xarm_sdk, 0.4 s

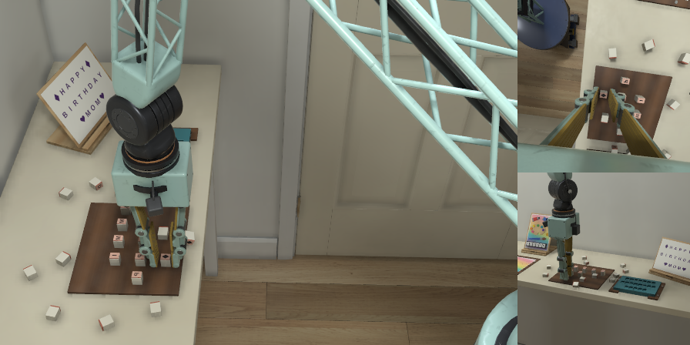R 583 -379 40, 0 0 -100, 100 0 0, 27. Base. Camera 406 424 1035, 1 -71 -70, -100 -2 1
arm.set_servo_cartesian([582.7, -379.0, 39.5, -179.8, -0.1, 90.2])
arm.set_gripper_position(132)
base.move(0.0, 0.0, 0.0)

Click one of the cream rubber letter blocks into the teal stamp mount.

arm.set_servo_cartesian([582.5, -378.9, 39.9, -180.3, -0.1, 90.2])
arm.set_gripper_position(45)
base.move(-0.1, 0.0, 0.0)
